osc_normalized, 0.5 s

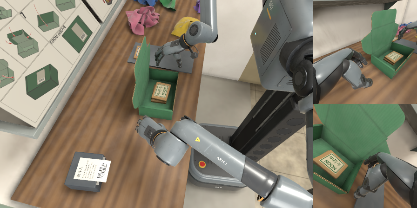R 433 -131 116, 2 -9 -100, 100 -6 2, 90, tips 17 -6 124, 28 100 125, 6 100 125, -17 100 121. L 453 227 139, -19 -47 -86, -91 41 -3, 47, tips 17 -15 124, 26 -79 125, 6 -78 124, -15 -79 121. Base. Camera 424 581 808, 5 -56 -83, -99 -11 2

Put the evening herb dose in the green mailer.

[0.177, -0.620, -0.038, 0.000, 0.000, 0.000, -1.00, 0.001, -0.033, -0.007, 0.001, 0.026, -0.006, 0.000, 0.028, 0.003, -0.003, 0.030, 0.000, 0.000, 0.000, 0.000, 0.000, 0.000, 0.000, 0.02, 0.000, 0.000, 0.000, 0.000, 0.000, 0.000, 0.000, 0.000, 0.000, 0.000, 0.000, 0.000, 0.000, 0.000, 0.000]
